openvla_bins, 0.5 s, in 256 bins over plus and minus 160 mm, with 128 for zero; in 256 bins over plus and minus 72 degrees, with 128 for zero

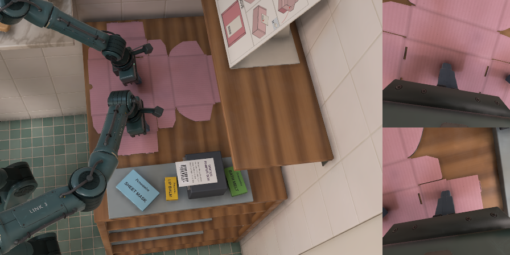R -146 1 1500, 23 35 91, 14 91 -39, 0. L -178 -158 1567, 23 36 90, 16 90 -40, 0. Base. Camera 2156, 11 -40 -91

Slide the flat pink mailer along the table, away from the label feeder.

111 125 118 129 131 127 23 107 127 119 129 130 126 0 127 128 128
